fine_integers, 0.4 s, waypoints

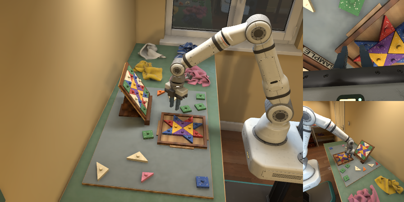R 541 -49 83, 2 2 -100, -80 60 0, 26. Base. Camera 522 1093 925, 10 -81 -58, -99 -13 2
54052,-4891,8344,-13839,27886,178,2570,0,0,0

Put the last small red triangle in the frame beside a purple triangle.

61704,-17306,8822,-8676,28390,704,2570,1,-1,1
